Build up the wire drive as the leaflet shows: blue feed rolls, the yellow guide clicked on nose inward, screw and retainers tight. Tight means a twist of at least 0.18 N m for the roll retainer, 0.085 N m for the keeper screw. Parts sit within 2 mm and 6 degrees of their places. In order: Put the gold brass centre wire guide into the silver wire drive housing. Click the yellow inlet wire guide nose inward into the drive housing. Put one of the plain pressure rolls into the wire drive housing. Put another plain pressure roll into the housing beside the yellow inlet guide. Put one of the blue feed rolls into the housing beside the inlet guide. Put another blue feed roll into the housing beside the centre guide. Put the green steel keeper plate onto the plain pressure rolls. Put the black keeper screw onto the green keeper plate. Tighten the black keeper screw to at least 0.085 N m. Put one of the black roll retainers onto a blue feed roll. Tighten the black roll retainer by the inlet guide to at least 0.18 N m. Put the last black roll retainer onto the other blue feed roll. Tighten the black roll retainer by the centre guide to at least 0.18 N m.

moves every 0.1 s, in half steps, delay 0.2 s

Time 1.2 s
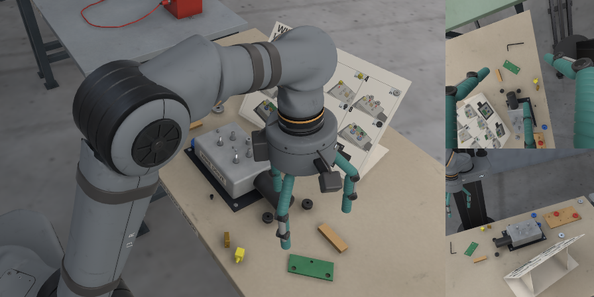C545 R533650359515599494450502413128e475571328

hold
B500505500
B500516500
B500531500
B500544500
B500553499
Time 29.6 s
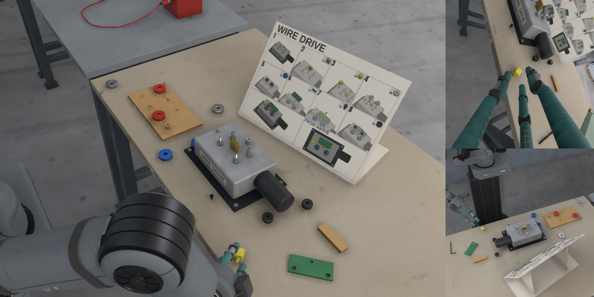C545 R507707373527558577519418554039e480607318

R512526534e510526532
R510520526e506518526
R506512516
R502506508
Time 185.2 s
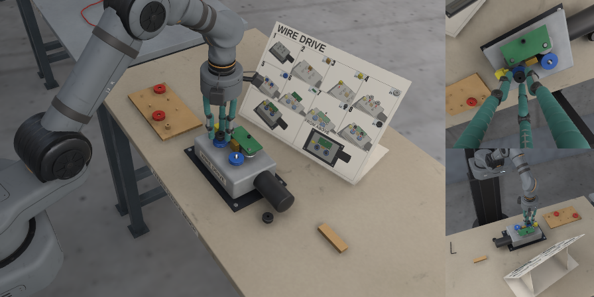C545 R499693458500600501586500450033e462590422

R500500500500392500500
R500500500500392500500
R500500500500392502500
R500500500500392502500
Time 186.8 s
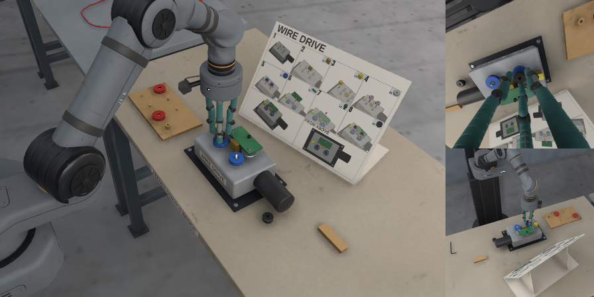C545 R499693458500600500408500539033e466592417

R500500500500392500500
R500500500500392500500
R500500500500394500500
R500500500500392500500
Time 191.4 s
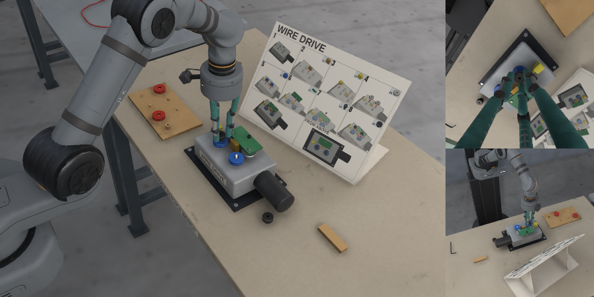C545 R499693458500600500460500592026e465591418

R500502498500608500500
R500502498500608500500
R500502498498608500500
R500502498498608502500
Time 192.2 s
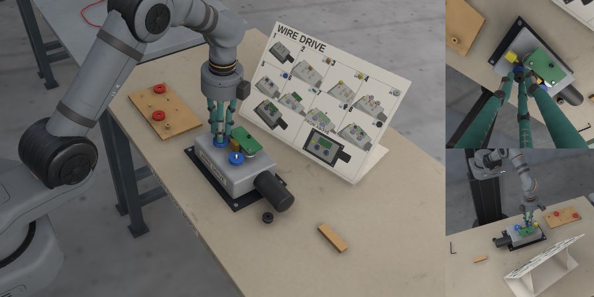C545 R499693458500600501597500523026e463590421

R500502500498608500500
R500502500498600500500
R500502500498562500500
R500502500500522500500
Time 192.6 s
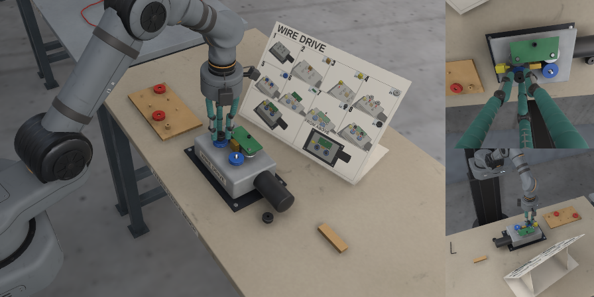C545 R499693458500600501589500454026e462590423

hold
hold
R498502500500500502514
R498502500500500502507
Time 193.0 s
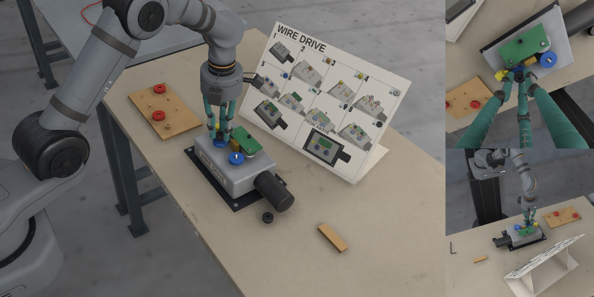C545 R499693458500600501572500431026e461590423

hold
hold
R502498500500492498500
R502498500500454498500
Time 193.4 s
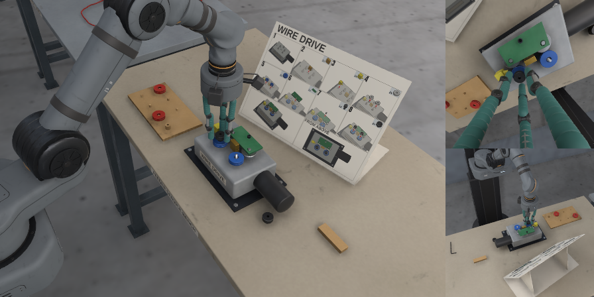C545 R499693458499600501572501431033e462590423

R500500500500414500500
R500500500500396500500
R500500500500392500500
R500500500500392502500
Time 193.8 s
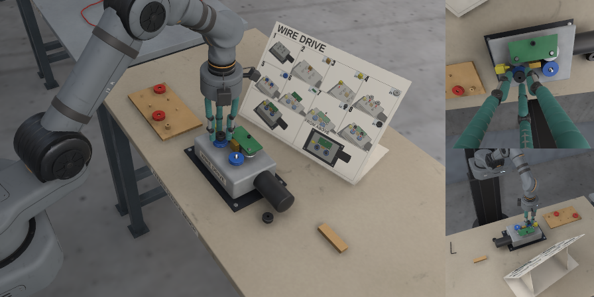C545 R499693458500600500598500478033e462590422

R500500500500394502500
R502500500502394500500
R500500500502392500500e510500486
R500500500500392502500
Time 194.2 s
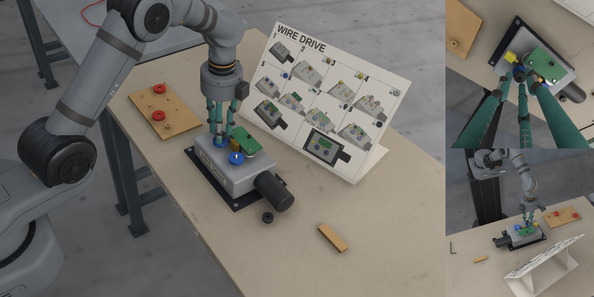C545 R499693458500600500583500556033e463590421

R502500498500392502500
R500500500502392500500
R500500500502392500500
R500498500500392502500
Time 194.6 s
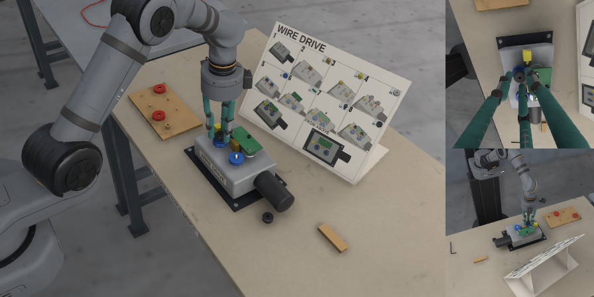C545 R499693458500600500526500597033e465591420

R500500500500394502500
R500500500502394500500
R500500500502392500500
R500500500500392500500
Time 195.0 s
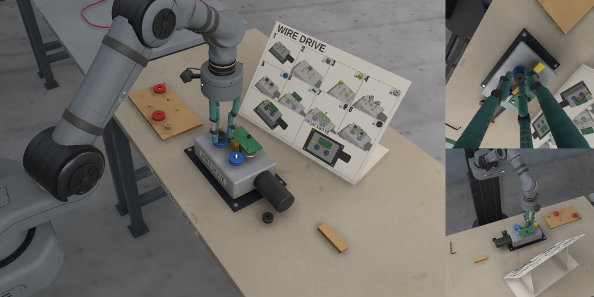C545 R499693458500600500439500580033e466591418

R500500500500392500500
R500500500500392502500
R500500500500392502500
R500500500500394500500
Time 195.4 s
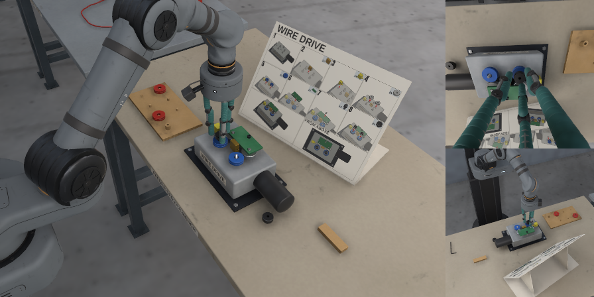C545 R499693458500600500400500509033e466592417

R500500500500392500500
R502500500500394500500
R500500500500392500500
R500500500500394500500
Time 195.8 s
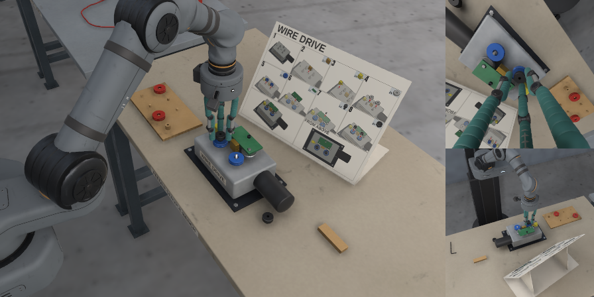C545 R499693458500600500425500434033e467593416

R500500500502392500500
R500500500502394500500
R500500500500402500500
R500500500500438500500
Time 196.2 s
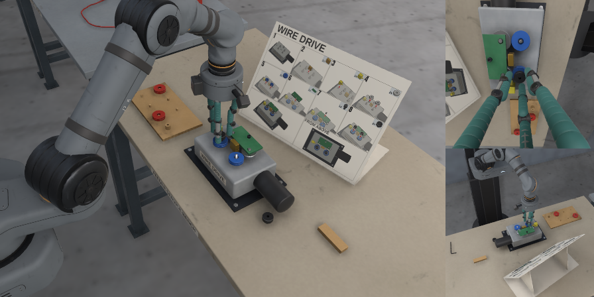C545 R499693458500600501496501400033e467593415

R500500500500478500500
R500500500
R500500500500500500484
hold
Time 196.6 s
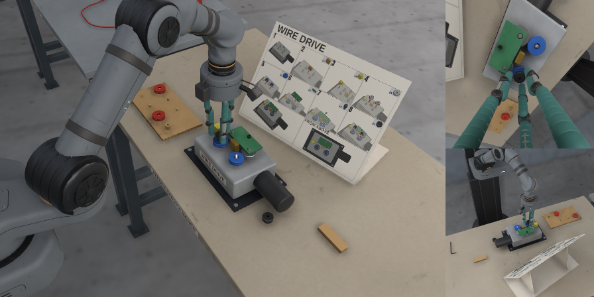C545 R499693458500600501524501403033e467593415

hold
hold
hold
hold
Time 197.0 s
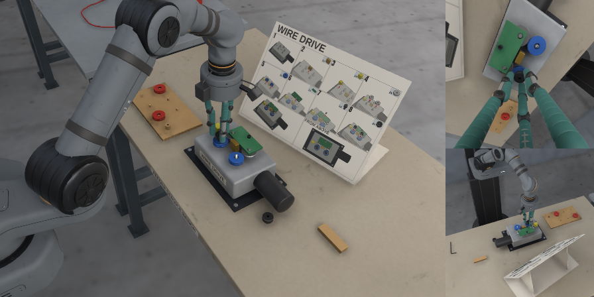C545 R499693458500600501524501403026e467593415

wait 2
R500500500500544500500
R500500500500590500500
R500500500498606500500
R500500500498606500500
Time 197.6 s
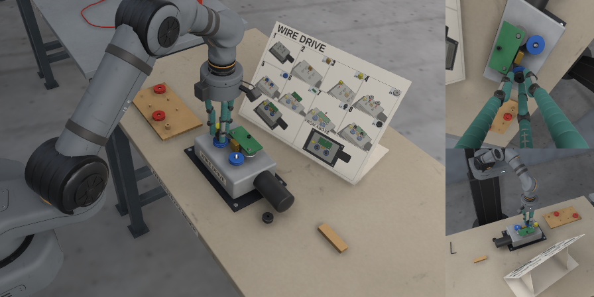C545 R499693458500600501501501400026e467593415

R500500500500606500500
R500500500500606500500
R500500500500606500500
R500500500500606500500
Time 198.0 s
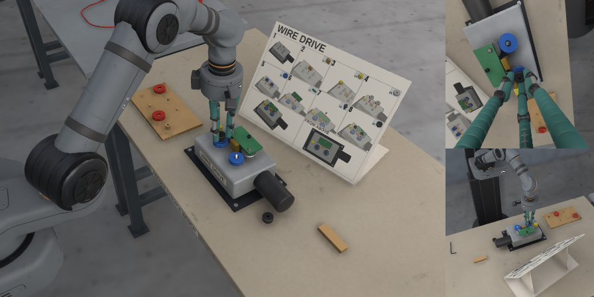C545 R499693458500600500436500423026e467593416

R500500500500606500500
R500500500500606500500
R500500500500606500500
R500500500500606500500
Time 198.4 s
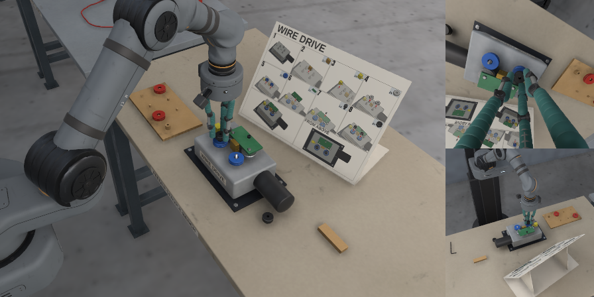C545 R499693458500600500400500503026e466592417

R500500500500606500500e500502500
R500500500498606500500
R500500500500606500500
R500500500500608500500
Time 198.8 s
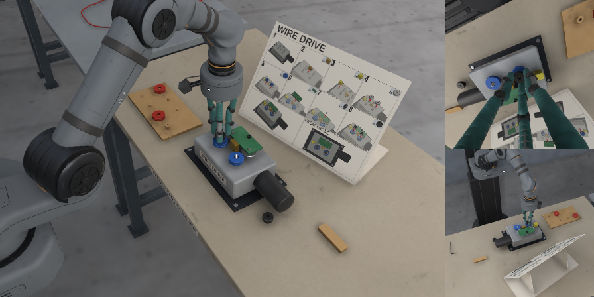C545 R499693458500600500432500574026e466592418

R500500500500606500500
R500500500500604500500
R500500500500606500500
R500500500500606500500
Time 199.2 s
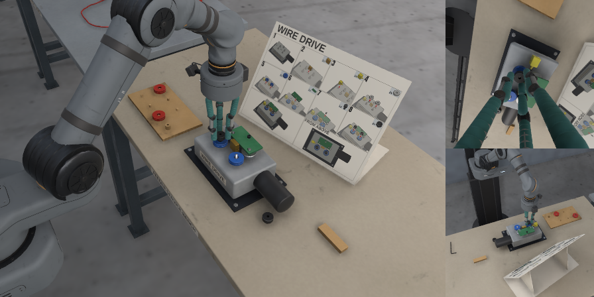C545 R499693458500600501507500600026e465591419

R500500500498606500500
R500500500498608500500
R500500500500606500500
R500500500500606500500
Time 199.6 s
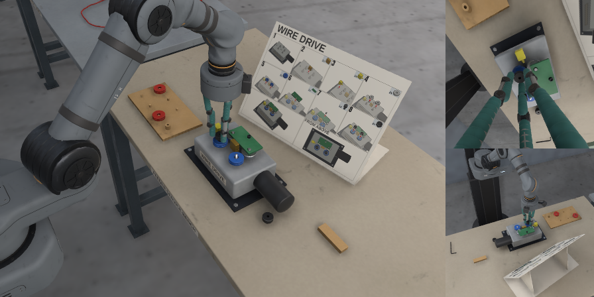C545 R499693458500600500577500564026e464591420

R500500500500606500500
R500500500498608500500
R500500500498608500500
R500500500500602500500
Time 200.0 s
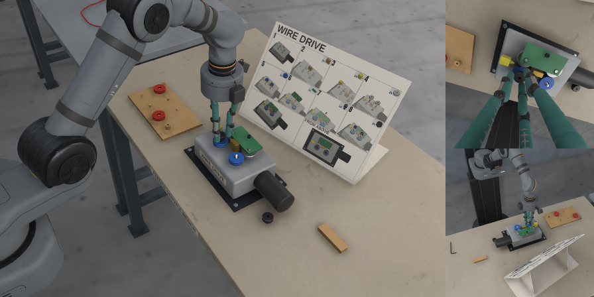C545 R499693458500600501600500490026e463590422

R500500500500566500500
hold
hold
hold
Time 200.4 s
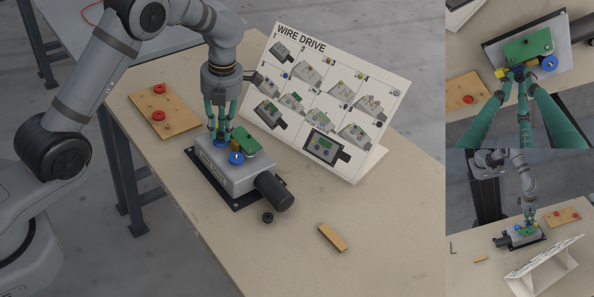C545 R499693458500600500579500439027e462590423

R500500500500504500514
R500500500500504500506
hold
hold
